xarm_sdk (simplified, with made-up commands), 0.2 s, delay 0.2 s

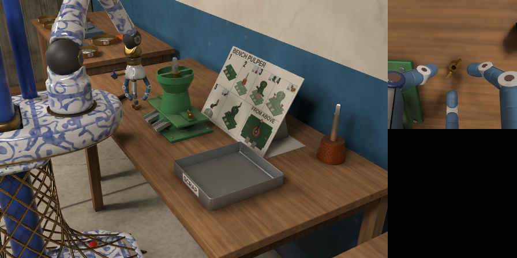R 352 279 830, -1 -7 -100, 39 92 -7, 48, tips 0 -32 147, 28 16 146, -27 15 146. Base. Camera -77 -1374 1564, 34 82 -46, 92 -39 -1
arm.set_servo_cartesian([352.0, 279.1, 829.5, -176.3, 1.0, 156.8])
arm.set_gripper_position(285)
arm.move_thumb(0.0, -32.2, 146.8)
arm.move_index(27.7, 16.1, 146.1)
arm.move_middle(-27.2, 15.2, 146.3)
base.move(0.0, 0.0, 0.0)

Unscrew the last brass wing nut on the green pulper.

arm.set_servo_cartesian([364.6, 240.1, 919.9, -177.0, 1.8, 137.7])
arm.set_gripper_position(273)
arm.move_thumb(0.0, -31.6, 146.3)
arm.move_index(26.5, 15.5, 146.6)
arm.move_middle(-26.5, 15.2, 146.2)
base.move(0.1, 0.0, 0.0)
